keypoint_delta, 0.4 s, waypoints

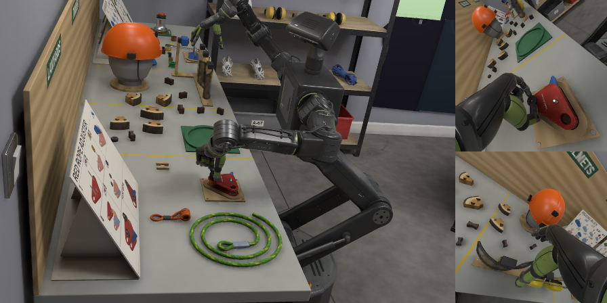R -14 578 2159, 0 100 -1, -100 0 0, 96, tips 15 -12 123, 21 106 124, 4 106 125, -13 107 122, -28 104 102. L 49 772 1394, -1 100 2, 28 2 -96, 10, tips 19 -29 107, 18 -63 109, 6 -45 63, -10 -43 56, -22 -42 51. Base. Camera 1659, 5 44 90, 99 -12 0

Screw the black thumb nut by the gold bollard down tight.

R499500501501500499501501499t500500500 L501499499489500508512501490t499488494i502514492m500501501r500500500l500500500 B500500500
